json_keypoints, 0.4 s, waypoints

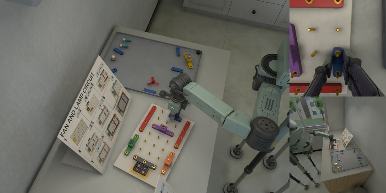R 592 183 35, 0 0 -100, -20 -98 0, 19. Base. Camera 554 939 1227, 14 -56 -82, -96 -28 3
{"arm": {"points": [591.7, 183.1, 154.7, 595.8, 202.5, 34.7, 587.8, 164.1, 34.7]}, "base": [0.0, 0.0, 0.000]}

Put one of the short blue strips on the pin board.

{"arm": {"points": [592.6, 183.0, 158.6, 597.5, 209.7, 38.7, 586.1, 156.8, 38.6]}}
